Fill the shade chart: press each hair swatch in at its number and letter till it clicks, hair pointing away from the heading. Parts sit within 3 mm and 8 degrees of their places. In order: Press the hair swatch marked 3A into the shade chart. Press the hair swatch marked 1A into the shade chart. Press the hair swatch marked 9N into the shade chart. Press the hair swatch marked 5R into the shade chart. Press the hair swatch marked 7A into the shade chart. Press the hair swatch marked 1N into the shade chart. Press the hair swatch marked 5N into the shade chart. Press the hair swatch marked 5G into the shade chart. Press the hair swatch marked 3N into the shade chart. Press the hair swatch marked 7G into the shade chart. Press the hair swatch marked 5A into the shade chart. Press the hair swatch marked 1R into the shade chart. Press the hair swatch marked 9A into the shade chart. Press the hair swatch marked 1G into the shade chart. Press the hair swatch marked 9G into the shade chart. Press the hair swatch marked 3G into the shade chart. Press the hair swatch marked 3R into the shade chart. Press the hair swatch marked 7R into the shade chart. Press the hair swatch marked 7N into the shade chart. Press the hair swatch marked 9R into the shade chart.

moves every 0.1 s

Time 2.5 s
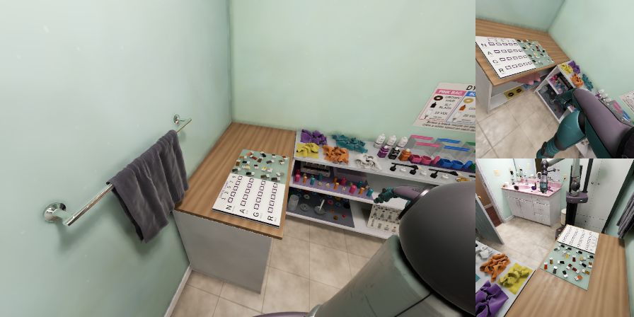C539 R613621330500600500492500600096t515488623i521606624m504606625r487607622l472604602e546539264

hold
B501497502
B503489508
R501500500 B506478516
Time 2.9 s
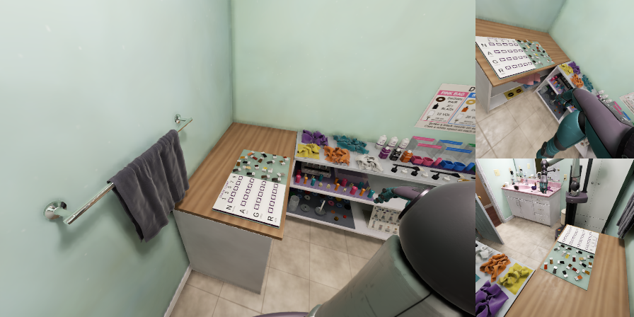C538 R614620330500600500492500600096t515488623i521606624m504606625r487607622l472604602e547539264

B509467524
B512457531
B515449537
B517443542
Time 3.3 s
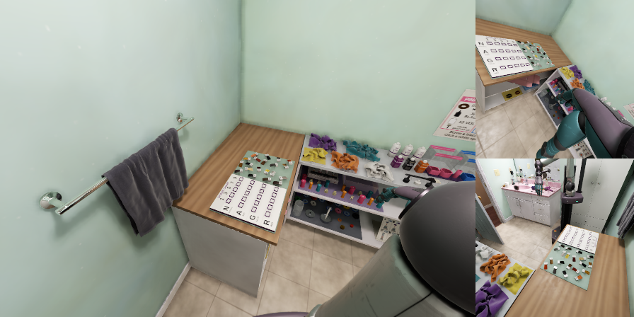C538 R614621330500600500492500600096t515488623i521606624m504606625r487607622l472604602e544539263

B519439545
B520436548
B520435548
B519435548
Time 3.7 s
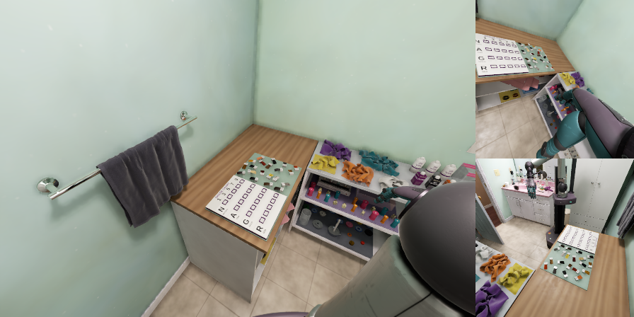C538 R613621330500600500492500600096t515488623i521606624m504606625r487607622l472604602e543539263

B519438546
B517443542
B515450537
B512458531
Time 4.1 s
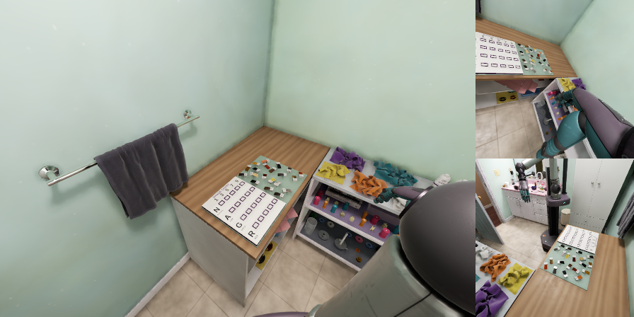C539 R613621330500600500492500600096t515488623i521606624m504606625r487607622l472604602e544539263

B510467525
B506478517
B503489509
B501495504
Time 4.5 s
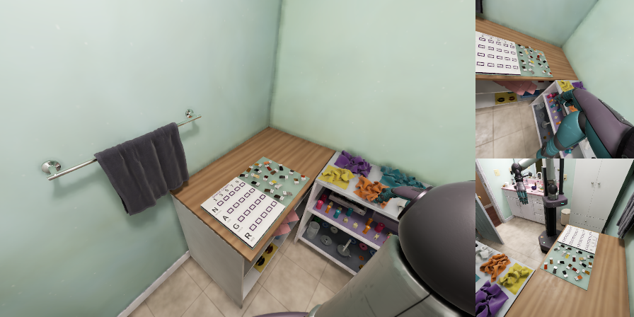C539 R613621330500600500492500600096t515488623i521606624m504606625r487607622l472604602e545539264

B503492506
B507484513
B511475521
B514468528
